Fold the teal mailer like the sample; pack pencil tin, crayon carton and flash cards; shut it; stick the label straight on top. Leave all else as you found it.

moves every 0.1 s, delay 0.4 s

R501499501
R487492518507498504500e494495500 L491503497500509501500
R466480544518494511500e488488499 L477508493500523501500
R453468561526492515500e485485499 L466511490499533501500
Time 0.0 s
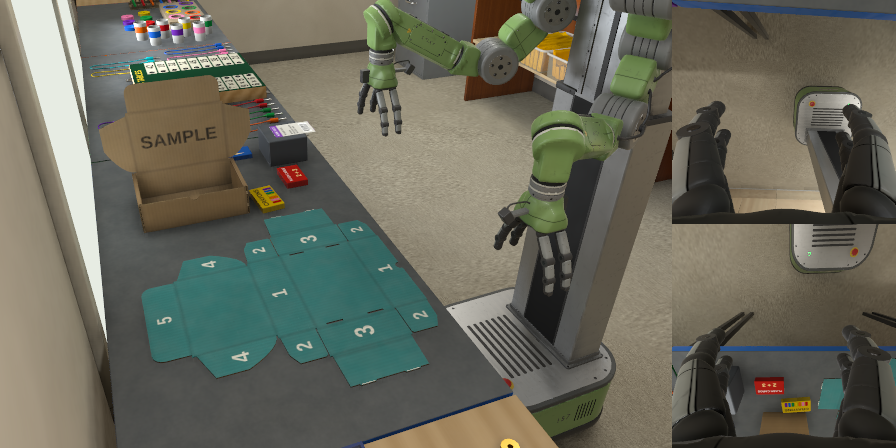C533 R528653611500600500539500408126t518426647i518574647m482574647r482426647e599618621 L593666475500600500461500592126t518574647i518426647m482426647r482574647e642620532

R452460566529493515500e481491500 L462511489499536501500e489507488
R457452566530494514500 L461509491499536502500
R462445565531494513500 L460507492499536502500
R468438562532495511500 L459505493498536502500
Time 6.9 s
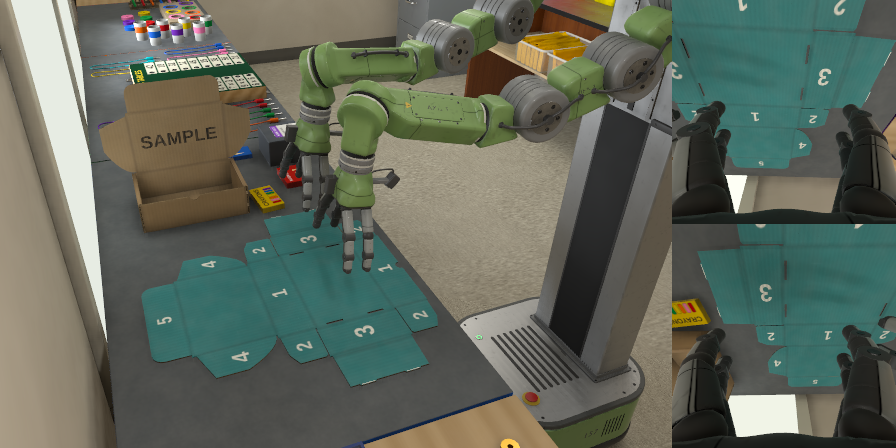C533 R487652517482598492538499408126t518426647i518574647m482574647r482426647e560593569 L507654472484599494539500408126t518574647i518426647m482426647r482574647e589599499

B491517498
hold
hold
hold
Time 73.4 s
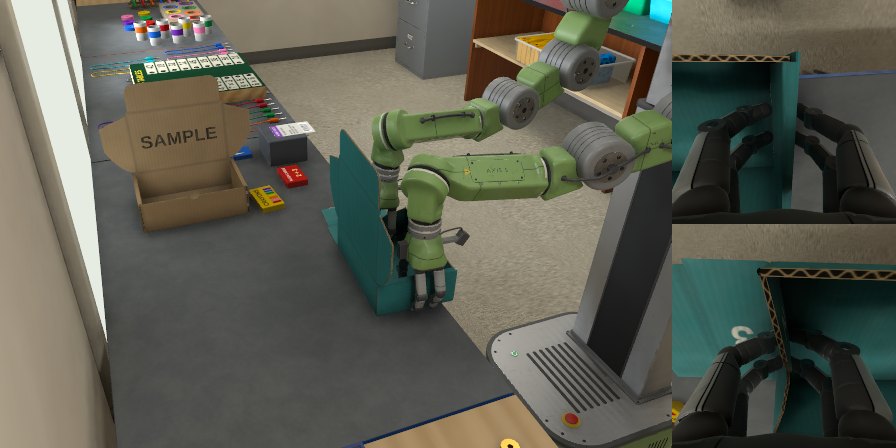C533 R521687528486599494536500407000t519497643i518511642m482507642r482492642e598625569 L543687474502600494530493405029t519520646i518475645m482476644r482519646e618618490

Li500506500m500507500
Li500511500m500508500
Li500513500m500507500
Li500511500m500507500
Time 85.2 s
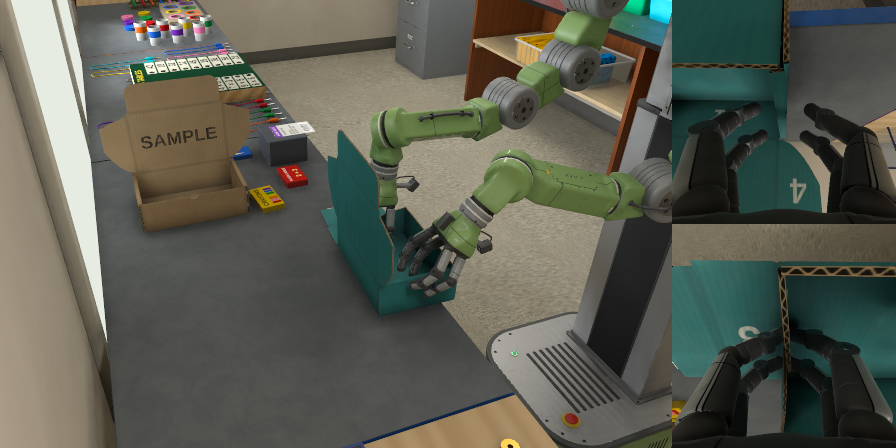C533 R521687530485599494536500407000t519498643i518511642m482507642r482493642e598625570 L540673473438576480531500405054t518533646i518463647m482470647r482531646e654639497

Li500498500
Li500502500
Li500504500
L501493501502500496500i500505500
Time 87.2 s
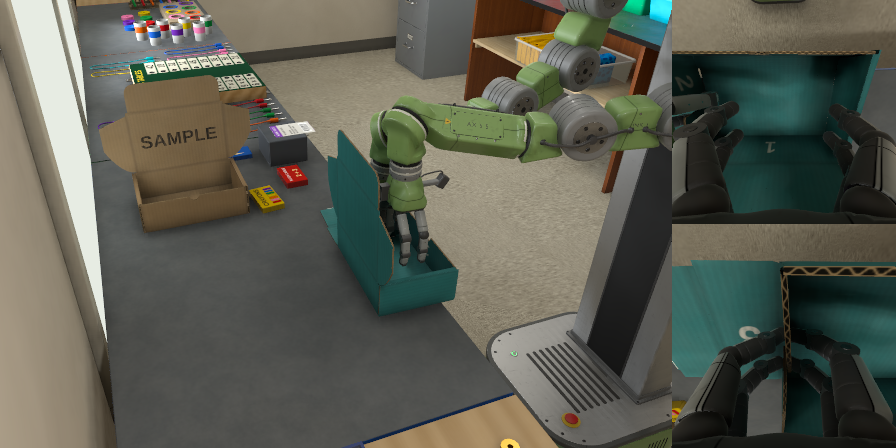C533 R521687530485599494536500407000t519498643i518511642m482507642r482493642e598625570 L534671496501600500531499405101t518558647i518441647m482442647r482558647e611609499

L501517499
L502515500500500500500
L503516500i500501500
hold
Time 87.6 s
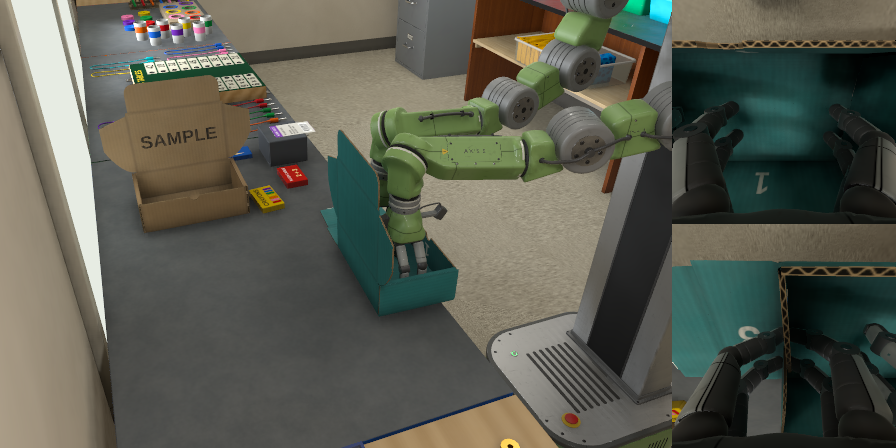C533 R521687530485599494536500407000t519498643i518511642m482507642r482493642e598625570 L535686495500600500531500405101t518558647i518441647m482442647r482558647e611614498

L504515499
Lt500499500r500498501
R501503500
R501503500501501498500t500508496i500491497m500494498r500506498
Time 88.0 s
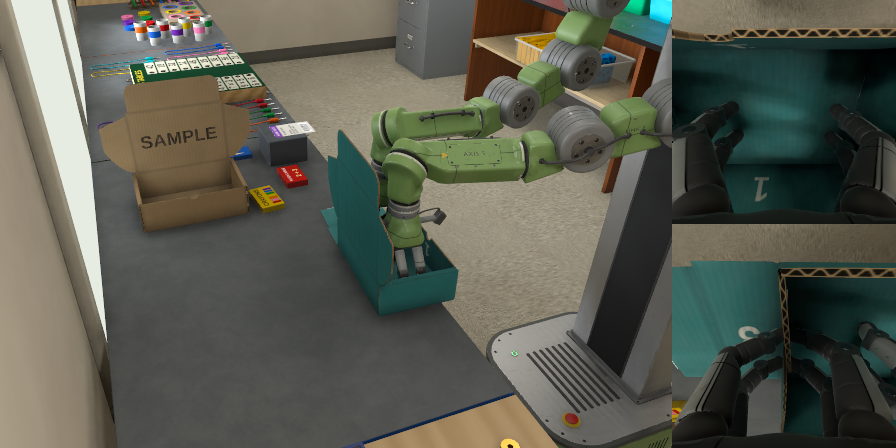C533 R521687530485599494536500407000t519498643i518511642m482507642r482493643e598625570 L534688495499600500530500405101t519559646i518442646m482442647r482559646e610613498

R500504500502502495500t500501500i500499500m500499500r500501500 Li500501501r500497501
R500504501503502493500t500499500i500501500m500501500r500499500 Lt499498501r500497502
R499504501503502493500t500499500i500501500m500502500r500498500
R499491501502502494500t500498500i500502500m500502500r500498500
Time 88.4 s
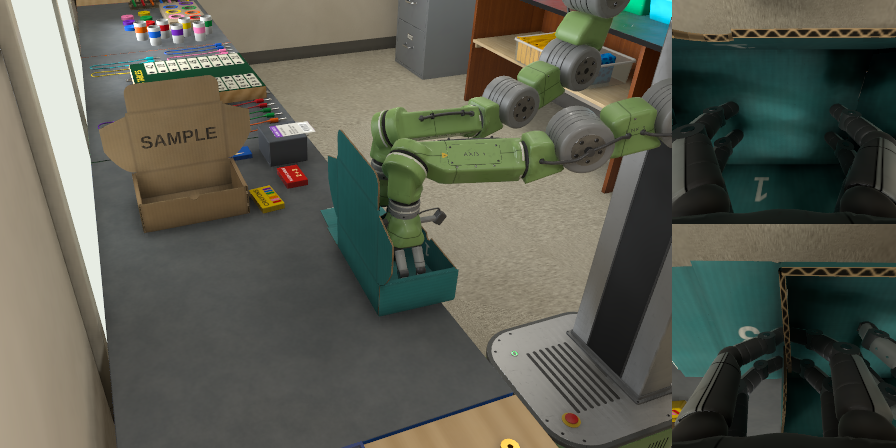C533 R521687530485599494536500407000t519498643i518511642m482507642r482493643e598625570 L534688495499600500530500405101t519559646i518442646m482442646r482559646e610614498

R498466499501501495500t500497500i500502500m500503500r500497500
R501449502501501499500t500485501i500512502m500511502r500489502e500485501
R509448510500503505500t500479502i500518503m500518503r500482503e518499510 Lr500497501
R518463518498505513500t500478502i500520503m500520503r500480503e540518520 Li500502501m500501500
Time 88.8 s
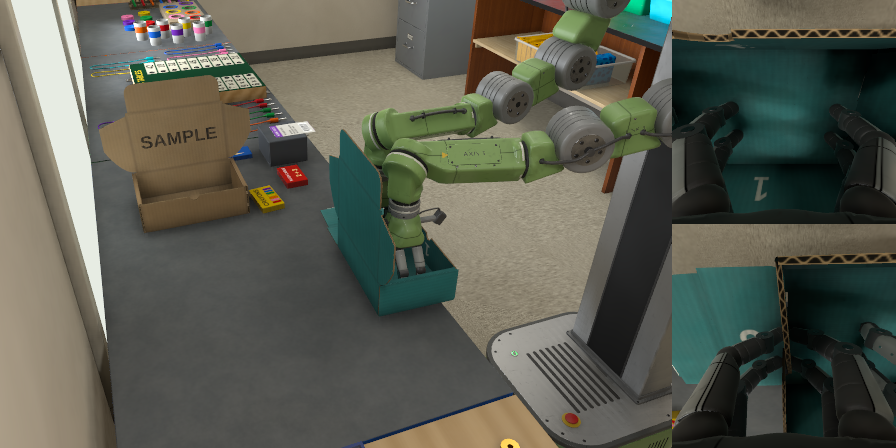C533 R521688530494600498533500406001t519496644i518513643m482509643r482491643e593621567 L534688495499600500530500405101t518558647i518441646m482442646r482559646e610614498

R525482524496507519500t500486502i500513502m500514502r500487502e558532528 Li500502502r500496501
R530495528495508522500t500492501i500506501m500508501r500493501e568539534 Le501505500
R532498529494509524500i500500501
R530503529494509525500i500498500 Lt500498500
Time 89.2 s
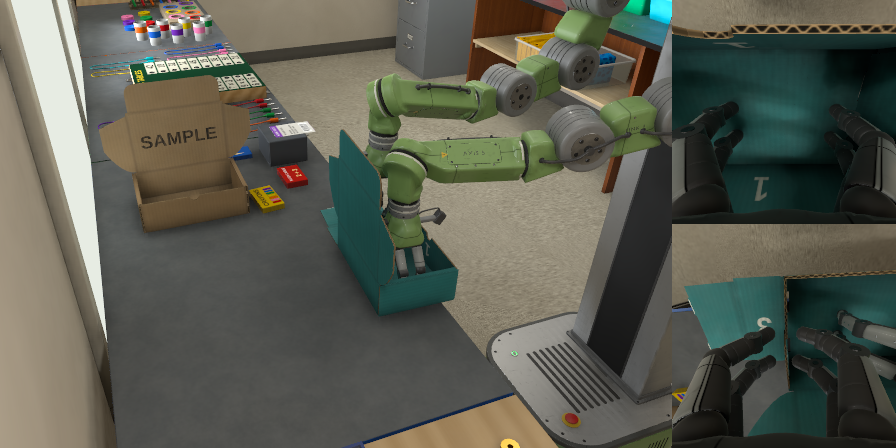C533 R524668533490599498530501405030t519479645i518525645m482521645r482479645e595617568 L534688495499600500530500405101t518558647i518441646m482442646r482559646e610613498

R526514529495508526500r500499500
R520528529496506526500 Li500503502r500496502
R512542527497504526500
R507552525498502526500
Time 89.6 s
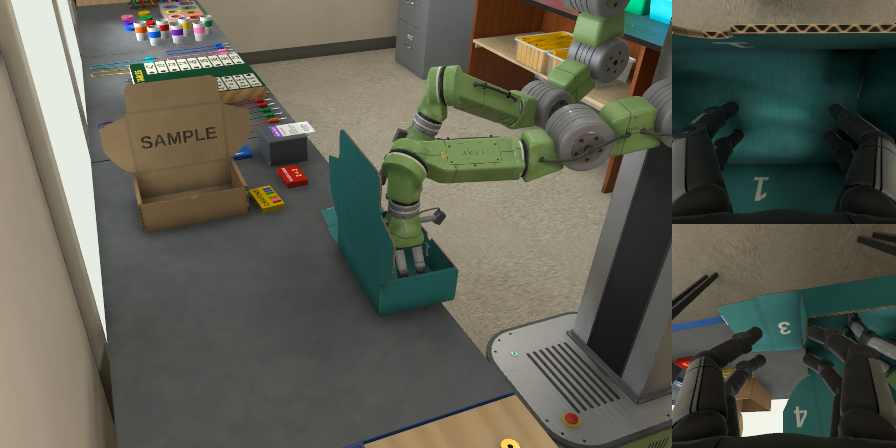C533 R535665544458591493518500402049t519468647i518534647m482531646r482469647e621631582 L534688495499600500530500405101t518558647i518441646m482442646r482559646e610613498

R505556524499502526500
R502558518499501522500 Li500503501
R494558508499499515500 Lr500495501
R486547499499499508500 Lt500501500
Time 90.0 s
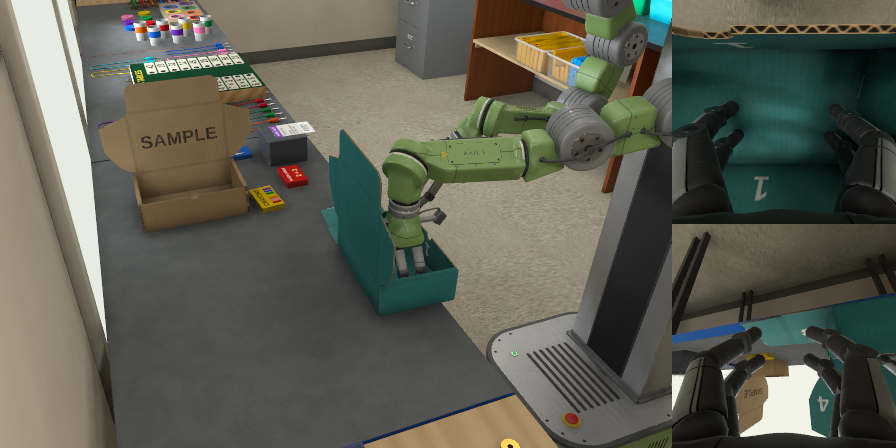C533 R542678556428569493510499400048t519468647i518532647m482531646r482468647e650640598 L534688495499600500530500405099t518557647i518442647m482442646r482559647e610613498

R479522493500499503500 Lr500494501
R477498494502498500500
R481484499505497498500
R486477503508495498500
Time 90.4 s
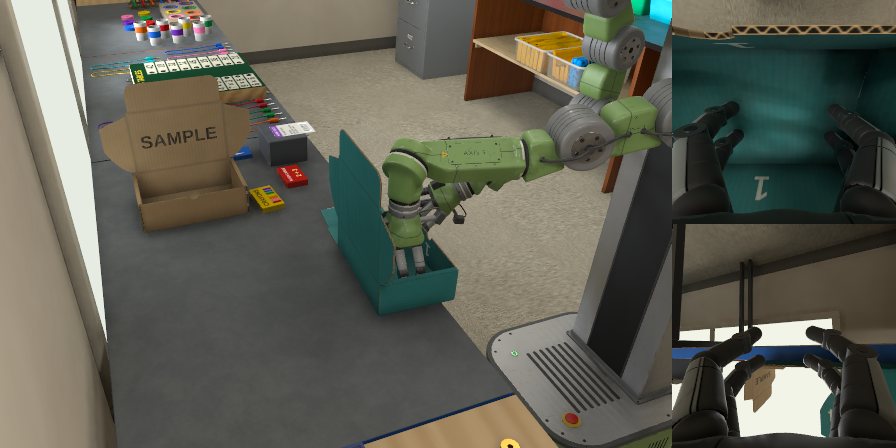C533 R541700563413548492509500400048t519468647i518532647m482531646r482468647e660645603 L534688495499600500530500405099t518557647i518442647m482442646r482559647e610613498

R491474505510493498500
R492471505510492497500 Lr500493502
R493469503510491496500 Lt500502500i500503501
R494468499510490495500
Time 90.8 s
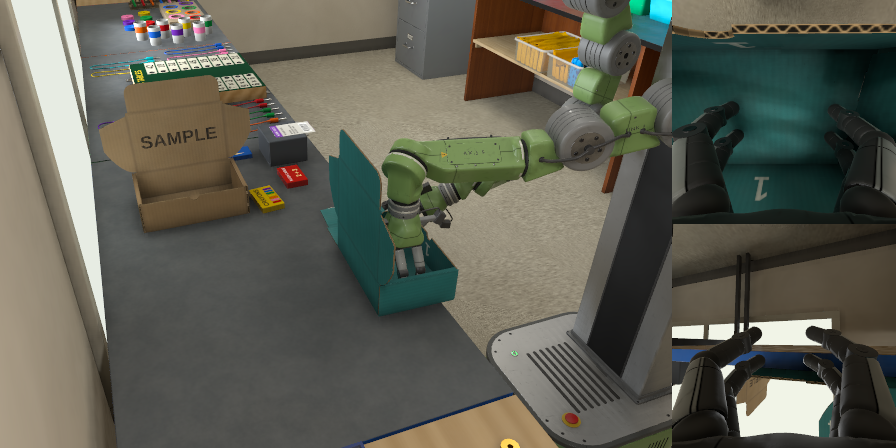C533 R533699562413548492512504401048t519468647i518532647m482532646r482468647e653647599 L534688495499600500530500405099t518557647i518442647m482442646r482559646e610613498

R495469495510489492500
R496475494508490492500
R497486495504494495500 Lr500492501
Rm500501500
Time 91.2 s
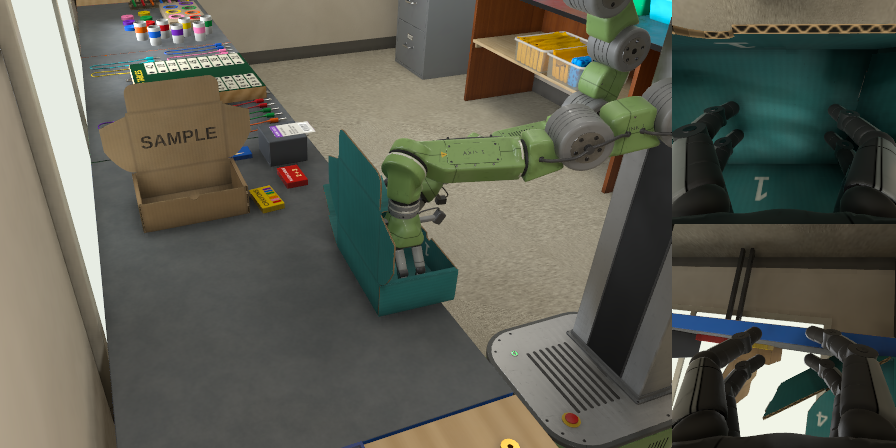C533 R531688564416554489525519405048t519468647i518532647m482532647r482468647e654643598 L534688495499600500531500405099t518557647i518442647m482442646r482559646e610613498

hold
R499500499500500500500 Lt500502500r500492502
Rm500502500 Lm500499500
Lr500491502
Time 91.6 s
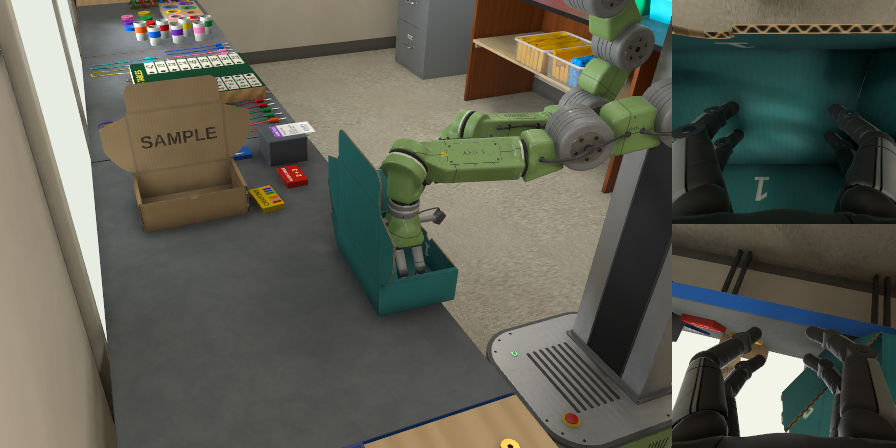C533 R530680562423561485537525411048t519468647i518532647m482531647r482468647e651641596 L534688495499600500531500405100t518558647i518442646m482442646r482559646e610613498

R499498496501498496500
R498492489503492489500
R498490484503488482500
R498494483501489478500
R497499484499490476500 Lt501501500r500490502
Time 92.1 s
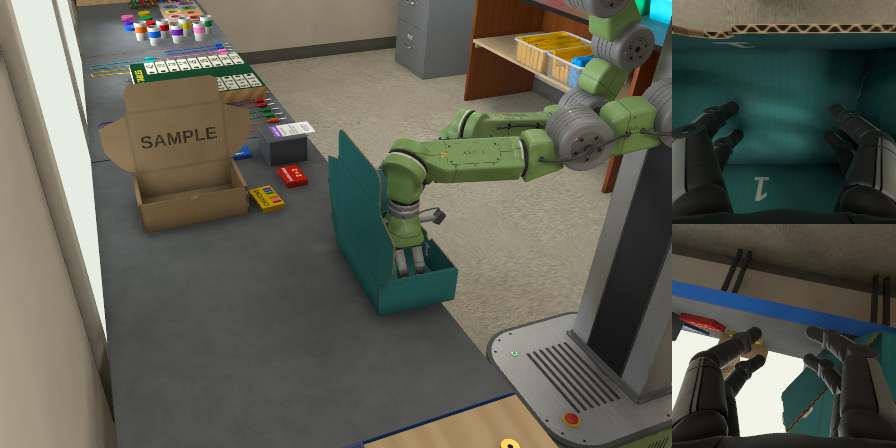C533 R530680562423562484538525411048t519468647i518532647m482531646r482468647e651641596 L534688495499600500531500405101t518559647i518442646m482442646r482559646e610613498

R495501485498492475500 Li500504502
R492498486499494475500
R487490487501495476500
R484483488503496478500
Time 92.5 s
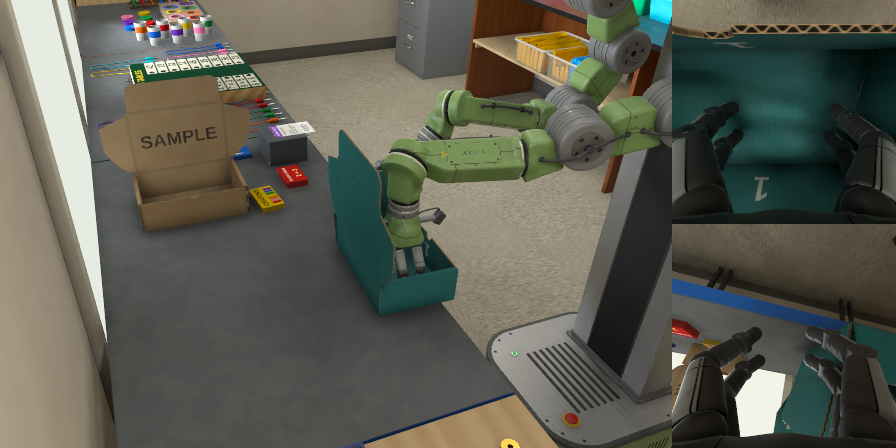C533 R530677556444579476556515418048t519468647i518532647m482532646r482468647e641638592 L534688495499600500531500405101t518558647i518442646m482442646r482559646e610613498

R482478489504497479500 Lt499500500r500490502
R485478490504500482500
R490481491503507486500 Lt499499500
R494485492503513489500m500501501 Li500505502
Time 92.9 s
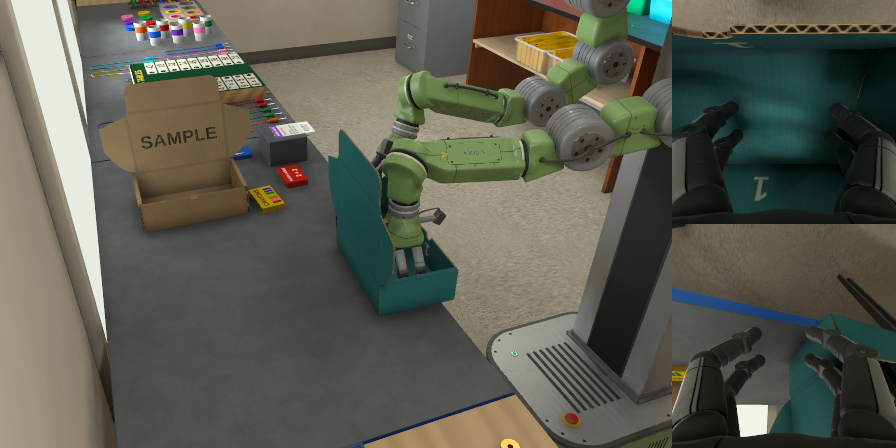C533 R527675550475593472565494424048t519468647i518532647m482532646r482468647e619631587 L534688495499600500531500405102t519559647i518441646m482442646r482559646e610613498

R496486492502515490500 Lt500499499
R496487491502515491500
R496488490503515491500m500501500 Lt500499500
R498491487504513493500 Lr500489502
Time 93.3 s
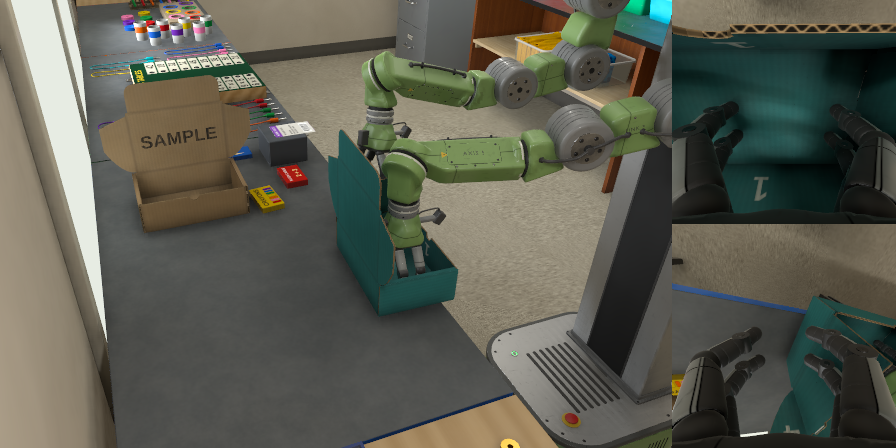C533 R523667547497597477558483420048t519468647i518532647m482532646r482468647e599618581 L534688495499600500531500405102t518559647i518441646m482442646r482559646e610613498

R502497481505508497500 Li500506502
R505503478505503500500
R506509478504501501500
R506512479503500501500 Li500506501
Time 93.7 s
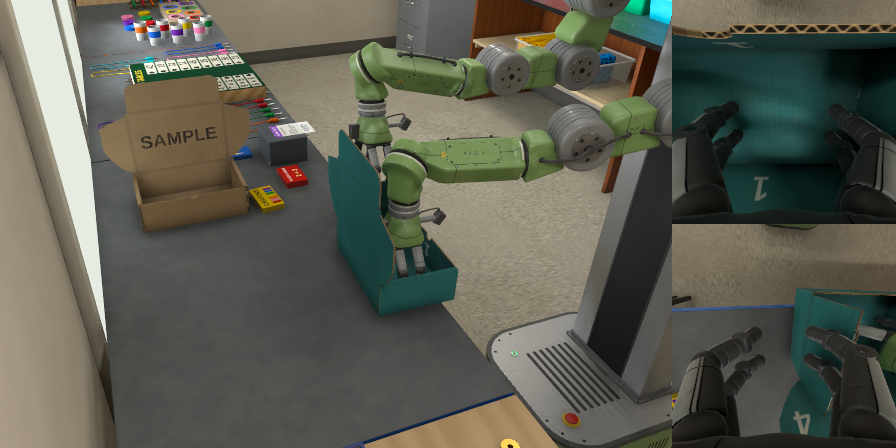C533 R522661543505598481537480409048t519468647i518532647m482532647r482468647e592609578 L534688495499600500531500405101t518558646i518441647m482442646r482559646e610613498

R506515480
R505519483501500500500m500503500
R504522487500500500500i500503501
R503524491499500500500m500505500 Lt500501500i500507502
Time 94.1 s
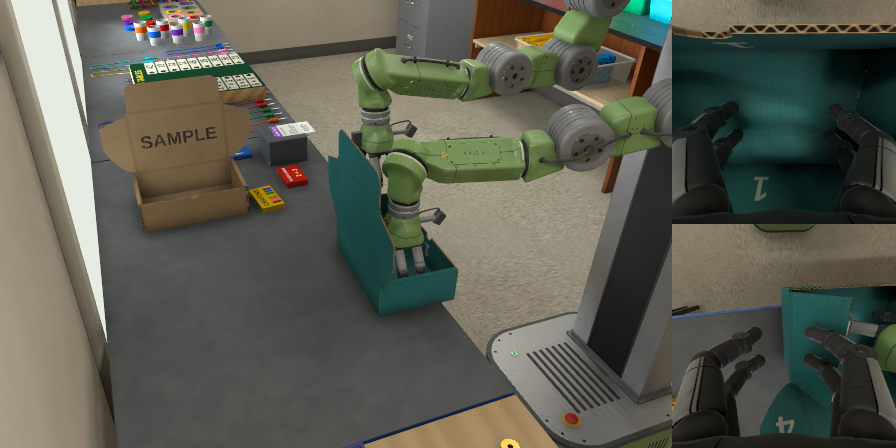C533 R524662535505599487532486406047t519468647i518531646m482531647r482468647e592607573 L534688495499600500531500405100t518558646i518441647m482442646r482559646e610613498

R501526496498500499500i500503501 Lm500501500
R499526500497500499500i500503501m500502500 Lr500488502
R498525503497500499500i500503501m500499501
R498520504m500498500
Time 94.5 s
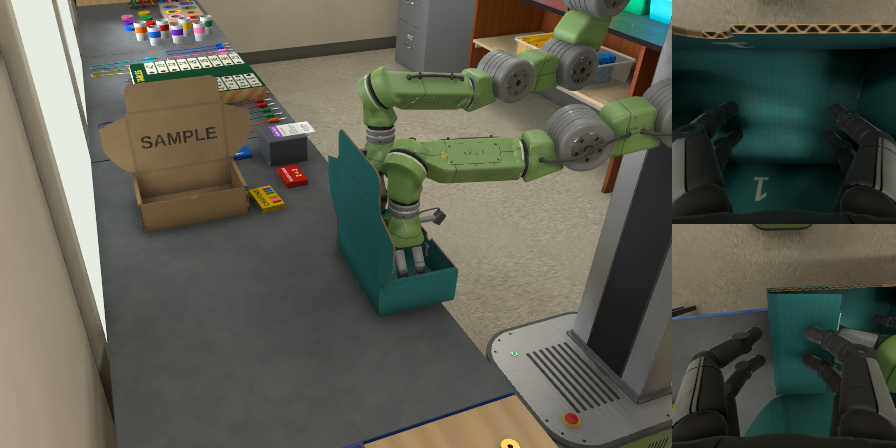C533 R526670529504599488532487406046t519468647i518530646m482531646r482468647e593610570 L534688495499600500531500405100t518558646i518441646m482441646r482559646e610613498

R499512502
Ri500499500m500498500 Li500508502
Rm500498500
R499502500500500500500i500498499
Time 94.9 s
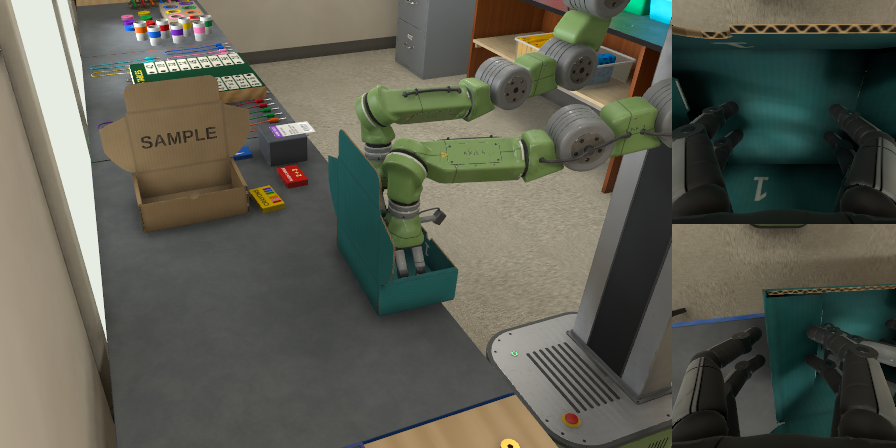C533 R526679529506598484532483407050t519468647i518534647m482534647r482468647e592614570 L534688495499600500531500405101t518558647i518441646m482442646r482558646e610613498

Ri500498499
Ri500498499 Li500509503m500501501
Rt499502500i500499500m500499501r500502500
R498502500502500501500t499505500m500500501r500505500 Lt501500500
R496504500504500501500
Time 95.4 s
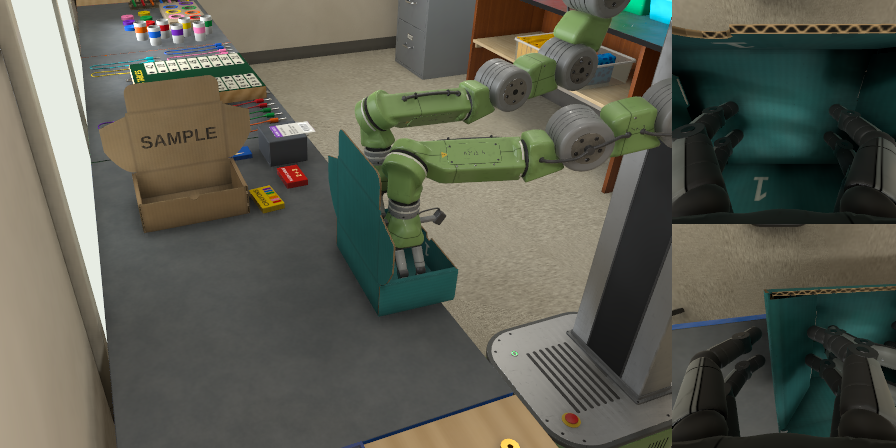C533 R526681529506598483532482407050t519468647i518534647m482533646r482468647e592615571 L534688495499600500531500405101t518558647i518441646m482442646r482558646e610613498

R495505499505500501500t500505500r500505500 Lt500499500i500509502
R494505498505499501500t500505500m500499500r500505500 Lt499500500r500488502
R494505498505499502500t500505500i500499500r500505500
R494504498505500502500t500505500r500505500
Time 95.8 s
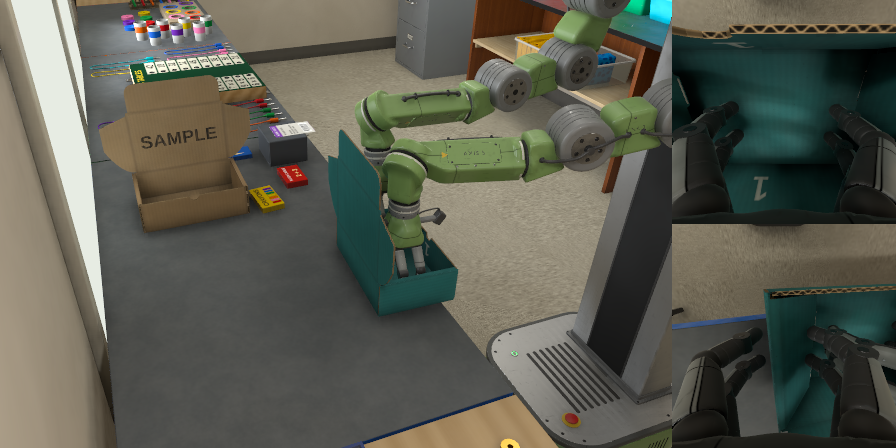C533 R526681529505599484532483407048t518470647i518534647m482533647r482470647e592615571 L534688495499600500531500405101t518558647i518441647m482442647r482558646e610613498

R496504499504500501500t500505500r500505500 Li500510501
R497503500502500501500t500505500r500505500 Lr500487502
R498503501502500501500t500504499i500494499m500494499r500505499 Lt501500500m500500499
R499503500t500515494i500474493m500474493r500522491
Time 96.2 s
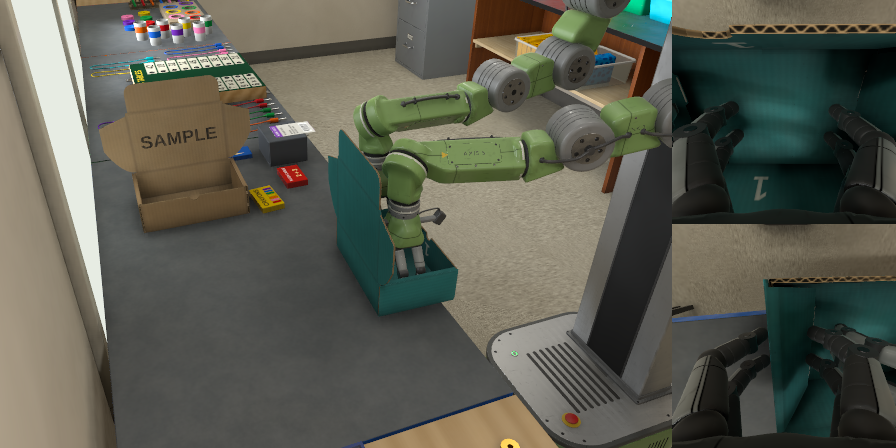C533 R524683529504599490534490406041t518476647i518534647m482534647r482476647e590615568 L534688495499600500531501405101t518558647i518441647m482442647r482558646e610613498

R499503500t500526487i500458483m500457482r500536480
R499503499501500500500t500530483i500456478m500455477r500541473 Li500510502
R500501498502500501500i500468484m500468484
R500501496i500475487m500474487r500535477
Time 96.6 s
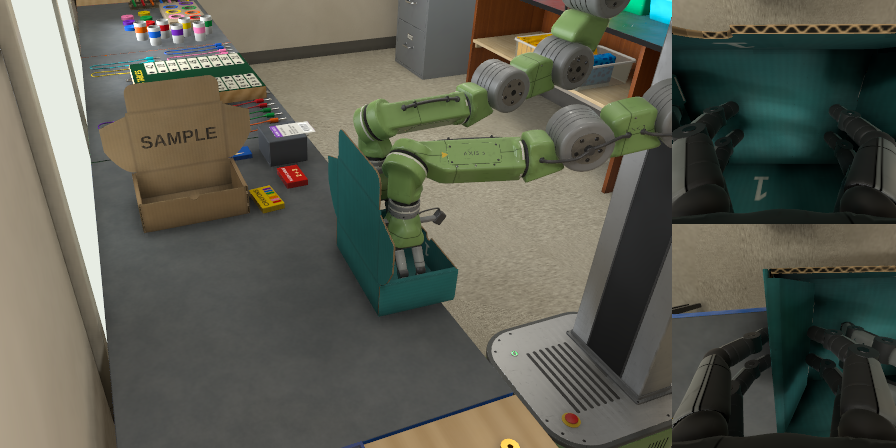C533 R523684529502600494534494406037t518481647i518534647m482534647r482480647e590614567 L534688495499600500531500405101t518558646i518441646m482442647r482559646e610613498

R500499496501500501500t500520488i500482492m500482492r500531480 Lt499500500
R500500496m500481491
Li500507502
Li500506502
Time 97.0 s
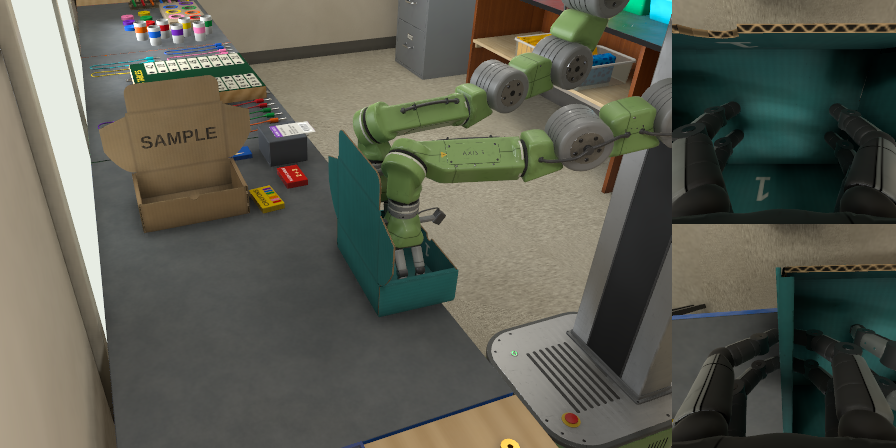C533 R523685531502600497533497406003t518491642i518510640m482510640r482491642e590615567 L534688495499600500530500405099t519558646i518444646m482442646r482559646e610613498

hold
Lr500489502
Rt500518489i500482492m500482492r500529481 Li500506502
Rt500513493i500491497m500491497r500522488 Li500505502r500489502
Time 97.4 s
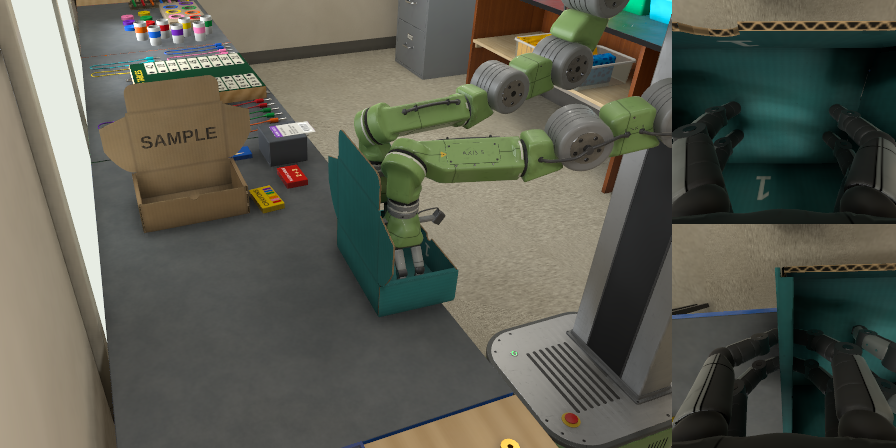C533 R523685531501600499533498406003t518491642i518511640m482511641r482491642e590615566 L533688495499600500530500405099t518558646i518444646m482442646r482557646e610613498

R500500495500500501500t500507497i500500501m500500501r500514493 Lr500490502
R500494497498500508500t500502499i500506503m500506503r500508497 Lr500490502
R500486498496500516500t501500500i500509503m500509503r500504498 Li500505502r500490503
R500483498493500523500t500498500i500510503m500509502r500502499 Li500504502r500491503
R500485498491500525500t500503501i500499501m500499500r500505500
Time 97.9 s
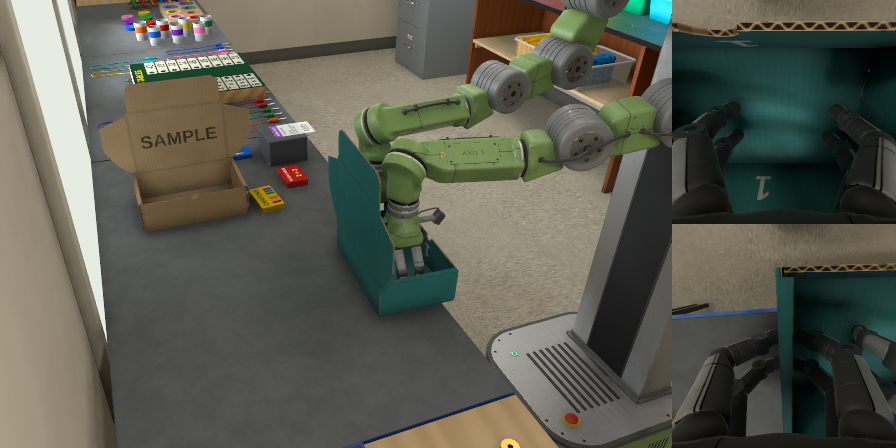C533 R523685531501600499533498406004t518491642i518511641m482511641r482491642e590615566 L533688495499600500530500405099t518558646i518443647m482442646r482557647e610613498

R500489499491500526500t500503501i500497500m500497500r500504500 Lr500492502
R499490499491500526500t500503501i500497500m500497500r500504500 Lr500493502
R499491499491500527500t500503500i500499500r500504499 Li500504502
R499491499491500527500m500499500r500504499 Lr500494501
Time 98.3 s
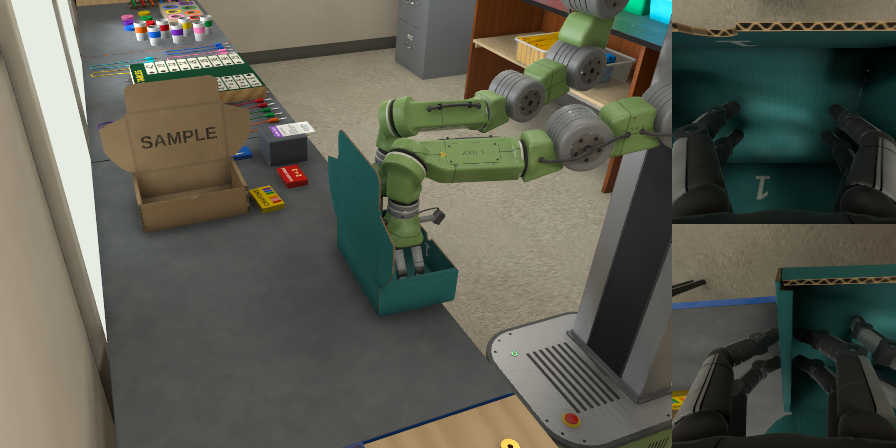C533 R522681530477597492533500406014t518489643i518520644m482520644r482490643e601622571 L534688495499600499530500405099t518558646i518443647m482442646r482556647e610613498

R500492498491499527500
R500492499491499526500t500502500 Lr500495501
R500494499493500519500m500500501r500503500 Li500503501
Rm500500501 Lr500496501
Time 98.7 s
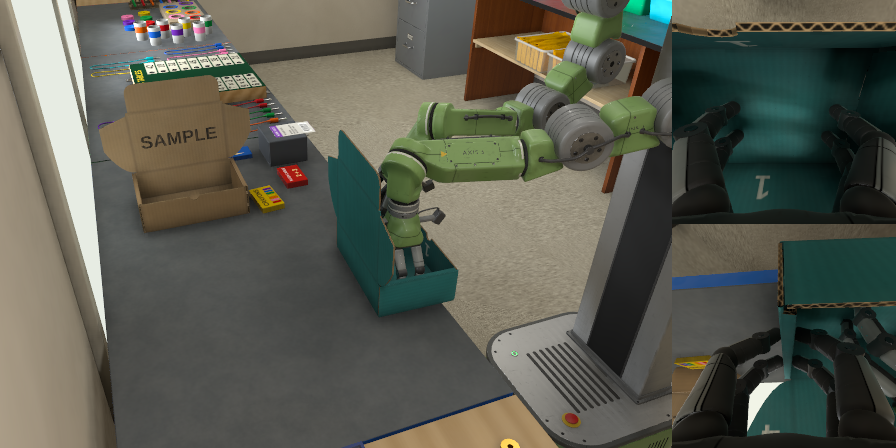C533 R521677531444580481533500406009t518492644i518517644m482516644r482492644e620632580 L534688495499600499530500405099t518558646i518443647m482442646r482556648e610613498

Ri500499501
Rt500503499i500499500m500499500r500501500 Lr500496501
Ri500498500 Li500502501r500497501
Rm500499500r500501500
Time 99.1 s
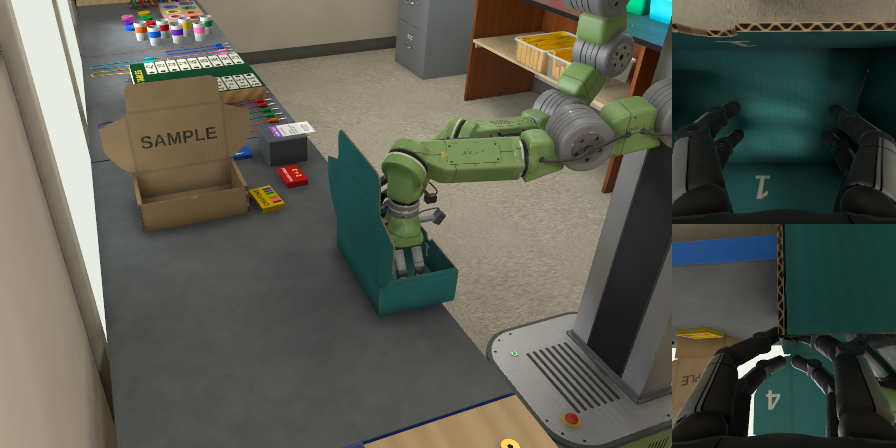C533 R520673530423558473533500406009t519492645i518517644m482516644r482495644e633639588 L534688495498600500530500405099t518558646i518443647m482442646r482556647e610613498

Rm500499500 L499501499500500500500
Li500501500r500497501
Rm500499500
Rt500503500i500498500 L503501500i500499499r500499500
R502500501 Lr500501500
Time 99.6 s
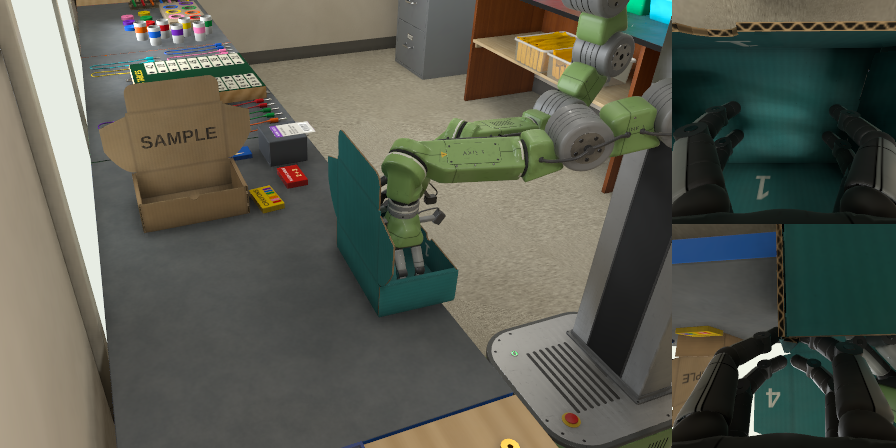C533 R520673530423557473533500406007t519492645i518516645m482515645r482496644e634639588 L533688495499600500530500405099t518558646i518443647m482442646r482556647e610613498

Rt500505498i500493498m500495498r500505498 Li500498500
Rt500515492i500479490m500481491r500518490 L502503500
R501501499t500524485i500465479m500468481r500530478 L501505500r500501500
R501500499500500501500t500527482i500460474m500466477r500532474 L502507500
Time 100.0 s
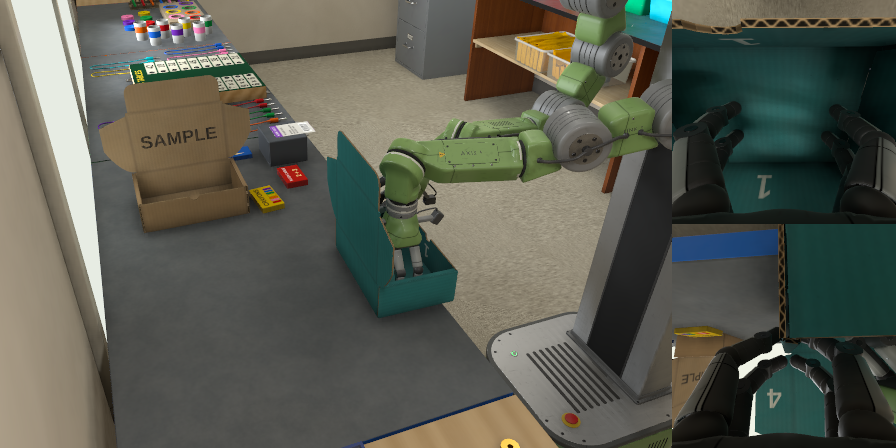C533 R520673530423558473533500406007t519493645i518516645m482514645r482496644e634639588 L533688495499600500530500405098t518558646i518444647m482442646r482555647e610613498

R502500499t500528481m500465477r500533474 L502508500r500502499
Rr500532475
Li500498500
R502501499500500501500 Lr500502500
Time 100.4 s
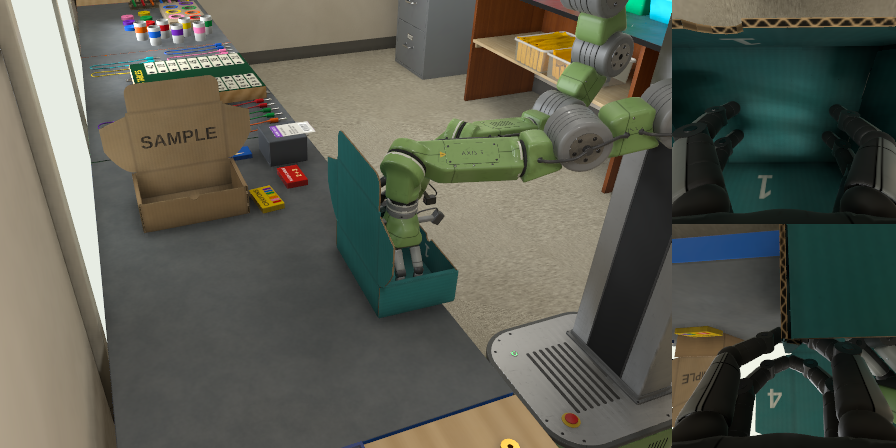C533 R520673530423557473533500406003t519495645i518514644m482510643r482500642e634639588 L533688495498600500530500405099t518558646i518443647m482442646r482556647e610613498

hold
R502503499501499498500 Li500497500r500502501
R501506500501499496500 Lt501499500
R502508500502500494500
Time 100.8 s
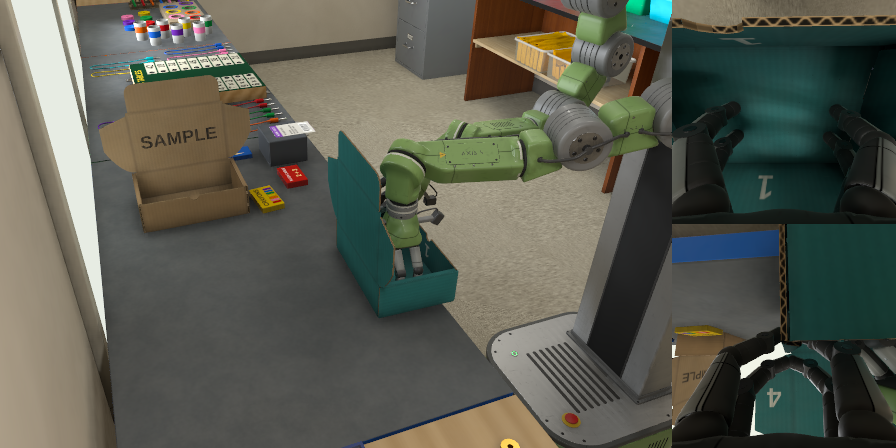C533 R520673530422557473533500406002t519495645i518514644m482510643r482501642e634639588 L533688495498600500530501405099t518558646i518443647m482442646r482557646e610612498

R502510500502500494500 Li500496500
R502513501502500494500 L502508499
R502515501503500493500 Lr500503500
R502518501503500493500 Lt499500500i500495500
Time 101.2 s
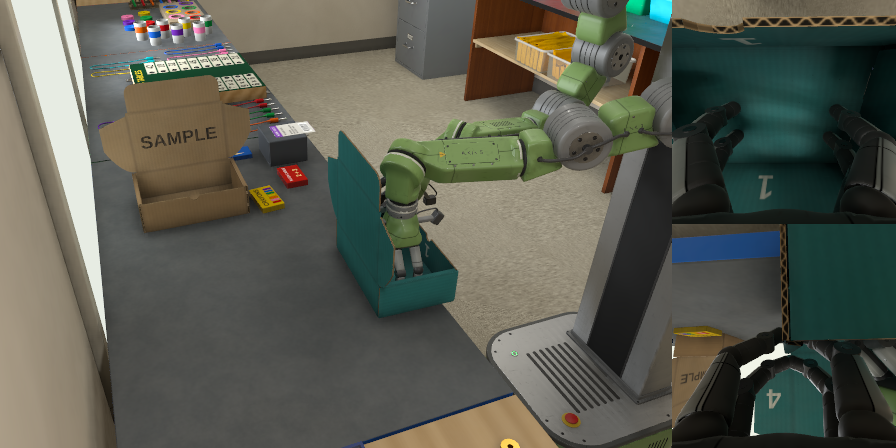C533 R520674530423558473534500406002t518496645i518514644m482510643r482501642e633639588 L533688495498600500530500405099t518558646i518443646m482442646r482557646e610612498

R503521502503500493500
R503523502503500492500
R503526502504500492500 Lr500504500
R503526503
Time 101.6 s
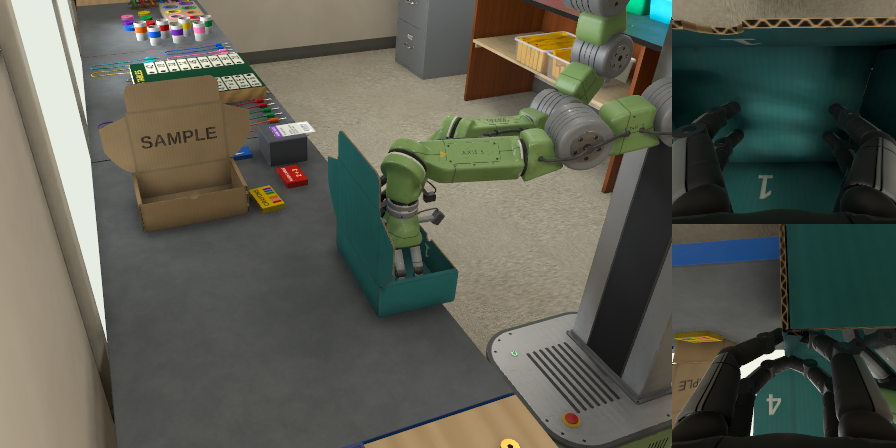C533 R520674530427564474533500406002t518496644i518514644m482510643r482501642e631638586 L533688495498600500530500405099t519558646i518443646m482442646r482557647e609612498

R503526503
Lr500504500
hold
Lr500505500
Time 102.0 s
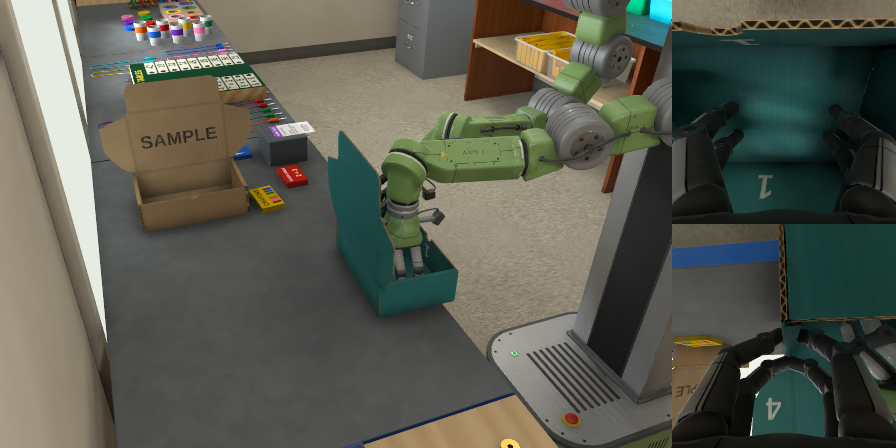C533 R520674530430567475534499406002t518495645i518514644m482510642r482501642e629637585 L533688495498600500530501405100t518558646i518442647m482442646r482557647e609612498

R503526503503500494500
hold
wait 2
R504520502502501496500 L503501498
R504513501502501498500 L505494498501499498500
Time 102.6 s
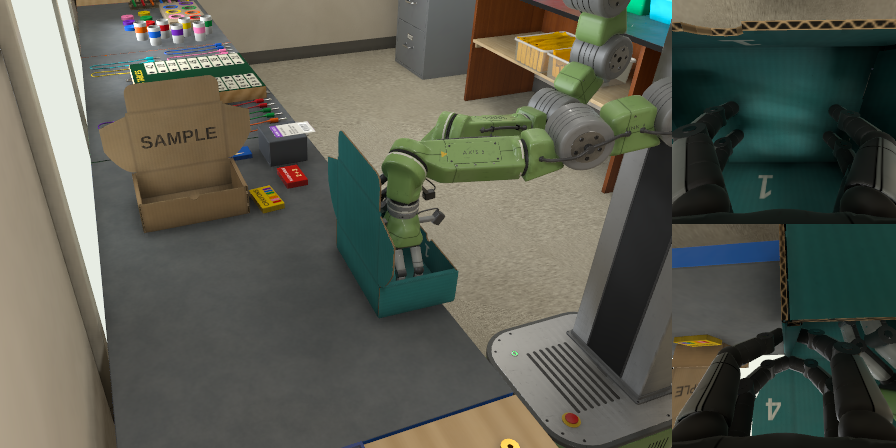C533 R520674530430567475534499406002t518495645i518514644m482510642r482501642e628637585 L533688495498600500530500405100t518558646i518441647m482442646r482558647e609612498

R504507499502501499500 L505486497501498498500i500499500
R502502498501501500500 L503479496500498499500i500502500r500498500
R492500494500500500500 L493471494500498500500i500503500r500497500
R479500490500498499500 L481462492500497500500r500497500
